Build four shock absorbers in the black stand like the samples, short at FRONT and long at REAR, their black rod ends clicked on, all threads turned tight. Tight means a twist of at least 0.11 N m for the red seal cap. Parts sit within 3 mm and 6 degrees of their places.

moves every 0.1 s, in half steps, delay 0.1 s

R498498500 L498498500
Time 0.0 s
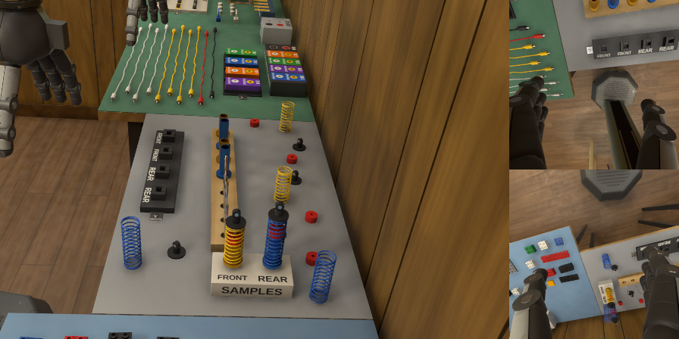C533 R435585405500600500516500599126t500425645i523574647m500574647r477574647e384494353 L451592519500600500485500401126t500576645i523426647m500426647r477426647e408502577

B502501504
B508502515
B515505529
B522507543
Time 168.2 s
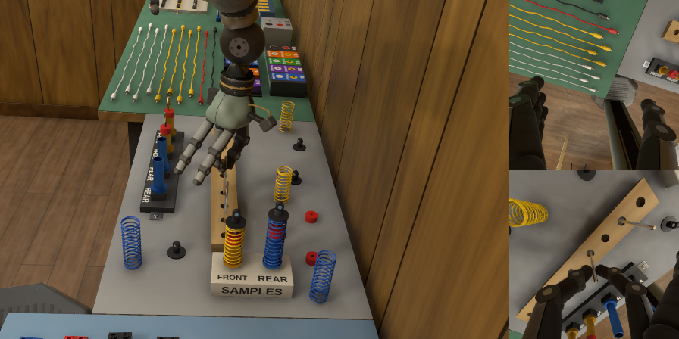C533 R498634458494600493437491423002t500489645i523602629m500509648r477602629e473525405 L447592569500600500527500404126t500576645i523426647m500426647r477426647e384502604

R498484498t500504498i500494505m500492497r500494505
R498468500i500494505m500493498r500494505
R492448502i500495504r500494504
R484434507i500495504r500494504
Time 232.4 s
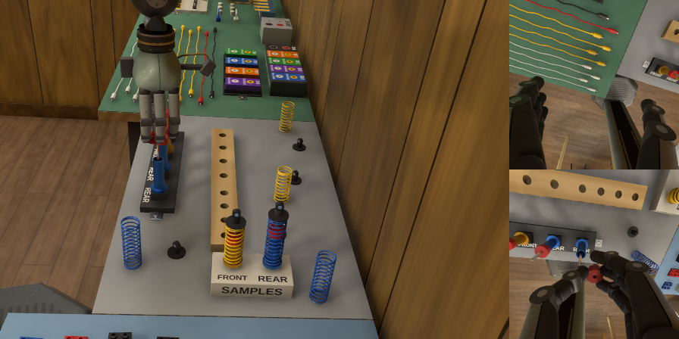C533 R468614449502600491524491403014t500484645i523504645m500515646r477508647e463509390 L447592568500600500527500404126t500576645i523426647m500426647r477426647e385502604

hold
hold
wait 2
R498500498e498492506
Re498494506
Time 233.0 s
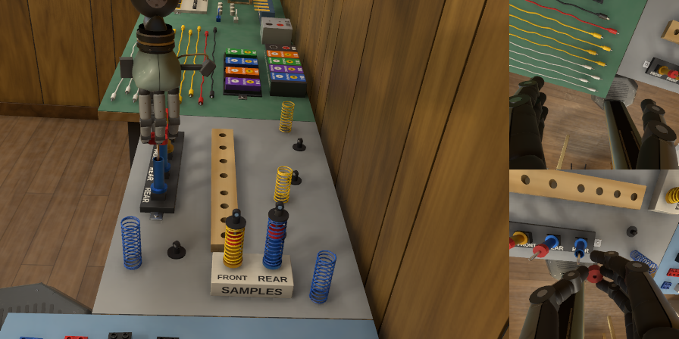C533 R468615449502600491524491403014t500484645i523504645m500515646r477508647e463508391 L447592568500600500527500404126t500576645i523426647m500426647r477426647e385502604

R498500498
hold
hold
R498502506
R501508512502500502500
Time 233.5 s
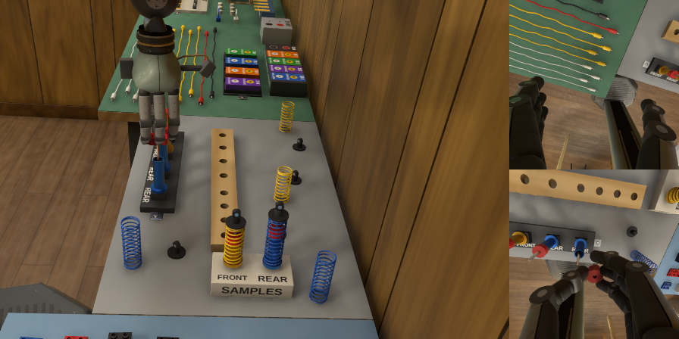C533 R468615449502600491524491403014t500484645i523504645m500515646r477508647e462508391 L447592569500600500527500404126t500576645i523426647m500426647r477426647e385502604

R501510518504500506500
R501508518506500506500
R501508518506500504500
R501508514504500504500
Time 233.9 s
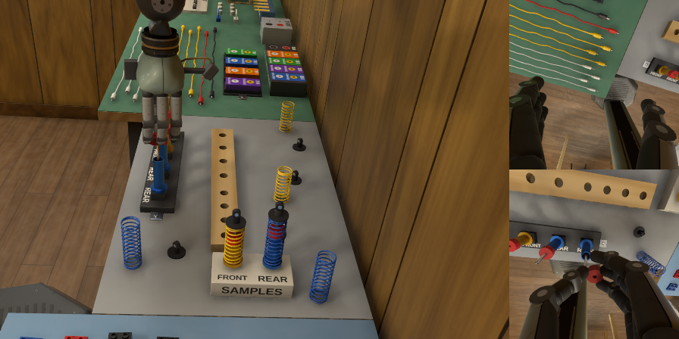C533 R469617453499600494524494403014t500484645i523504645m500515646r477508647e464510392 L447592569500600500527500404126t500576645i523426647m500426647r477426647e385502604

R498508510504500504500
R498508506
R498508502
R498510500
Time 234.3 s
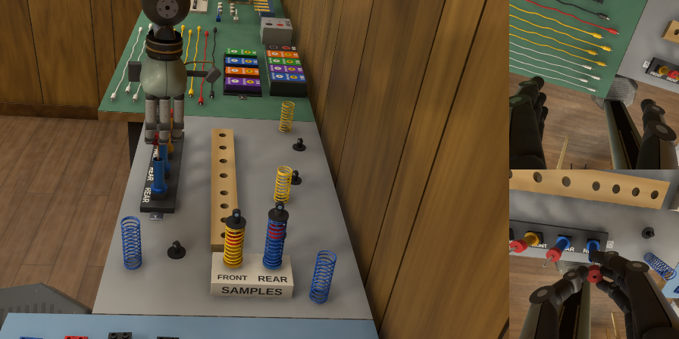C533 R469619455496600497524498403014t500484645i523504645m500515646r477508647e465512393 L447592569500600500527500404126t500576645i523426647m500426647r477426647e385502604

R498508498
R498506498
hold
hold
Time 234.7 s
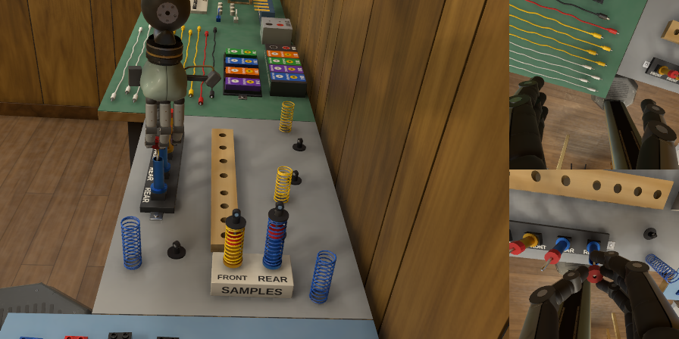C533 R469621455496600497525498403014t500484645i523504645m500515646r477508647e466513393 L447592569500600500527500404126t500576645i523426647m500426647r477426647e385502604

hold
R498508498
R498518498
R500524498
R500526500498500500500
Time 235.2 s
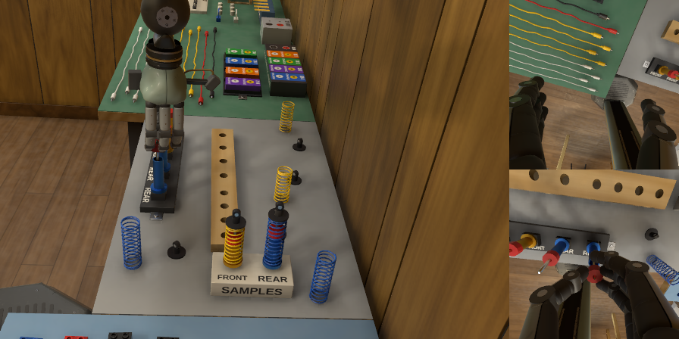C533 R469623455497600497525498403014t500484645i523504645m500515646r477508647e467514394 L447592569500600500527500404126t500576645i523426647m500426647r477426647e385502604

R498522500
R496518498
R498514498500500498500
R498510498
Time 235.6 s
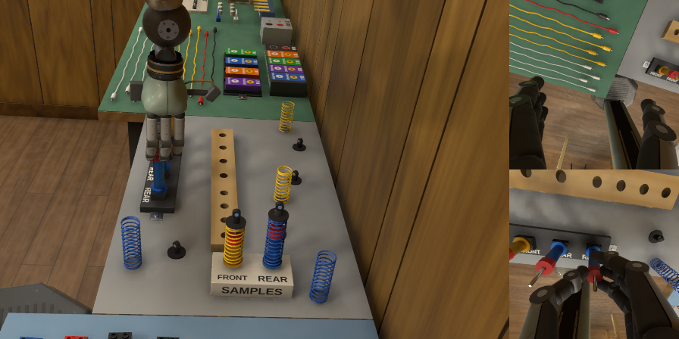C533 R469628455497600496525497403014t500484645i523504645m500515646r477508647e469517396 L447592569500600500527500404126t500576645i523426647m500426647r477426647e385502604

Rt500507498m500492498
Rt500508497i500499500r500495498
Rt500509496i500499499m500491497
hold
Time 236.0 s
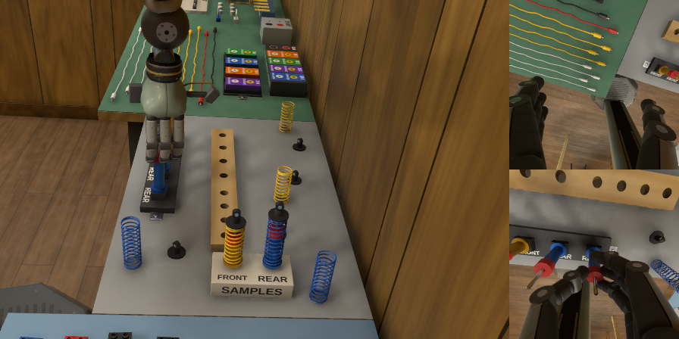C533 R469628456497600496525496403014t500484644i523504645m500516646r477509647e469517396 L446592569500600500527500404126t500576645i523426647m500426647r477426647e385502604

R498506496500504500500t500509497m500490497
R498504496500518500500r500494498
R498504494500538502500
R500506490500570502500e499512488
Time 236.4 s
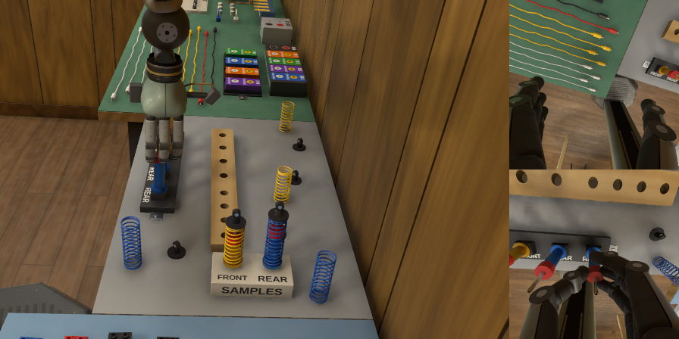C533 R469628455497600496515496401013t500484644i523503644m500515645r477509647e469518396 L446592569500600500527500404126t500576645i523426647m500426647r477426647e385502604

R499506488498596500500
R497500488498606500500
R495502488500610500500
R493502488500610500500e493516470
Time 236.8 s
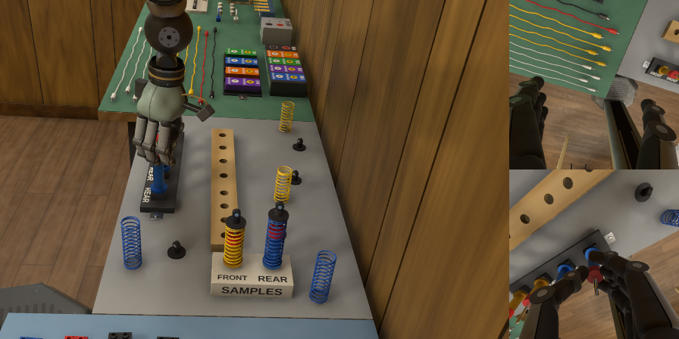C533 R469629453494600499440496420013t500484644i523503644m500515646r477508647e468522389 L447592569500600500527500404126t500576645i523426647m500426647r477426647e385502604

R492502490500610500500
R490502492498610500500
R490500492498610500500
R488502495500612500500e495514482
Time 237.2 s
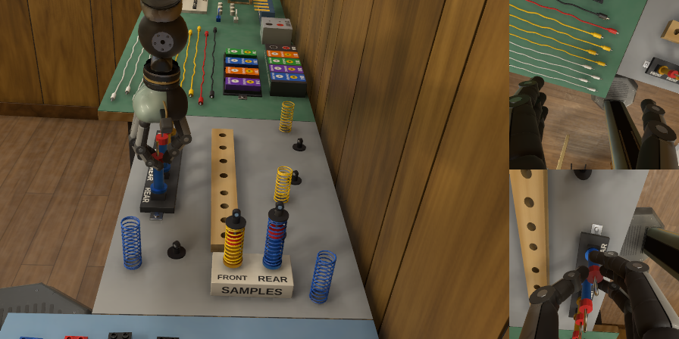C533 R468629452495600503402496480013t500484644i523503644m500515646r477508647e467524385 L446592569500600500527500404126t500576645i523426647m500426647r477426647e385502604

R488502497500610500500e498510490
R488502499498610502500e502512496
R488502501498610502500e502510502
R488502503500610500500e504510506
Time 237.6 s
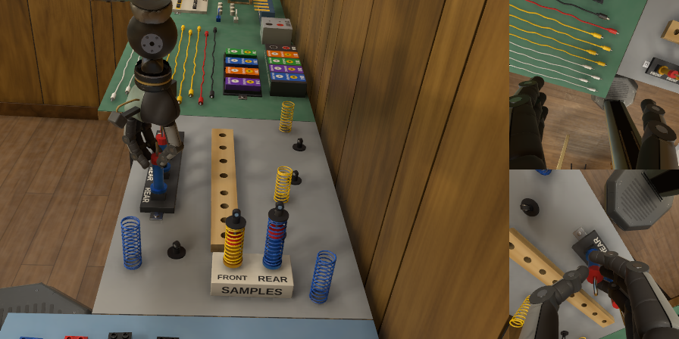C533 R466629452500600506425496565013t500484645i523503644m500515646r477508647e466527381 L447592569500600500527500404126t500576645i523426647m500426647r477426647e385502604

R490502504500610500500e507508512
R492502506498610502500e511506520
R492502506498610502500e511506524
R494502508500610500500e513506523
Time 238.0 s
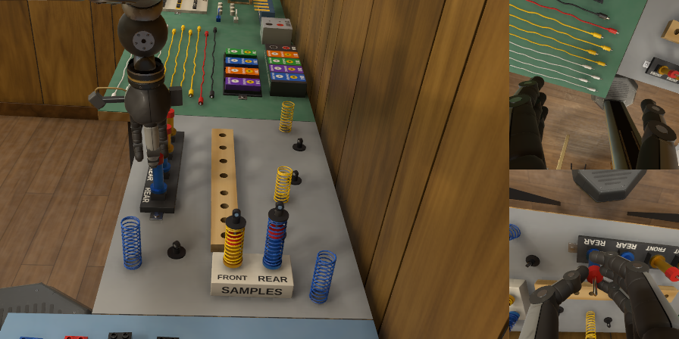C533 R465629454504600504496496600013t500484645i523503644m500515646r477508647e467528384 L447592568500600500527500404126t500576645i523426647m500426647r477426647e385502604

R496502508500612500500e513504527
R498502508500610502500e511504532
R500502506500606502500
R500502504500590502500
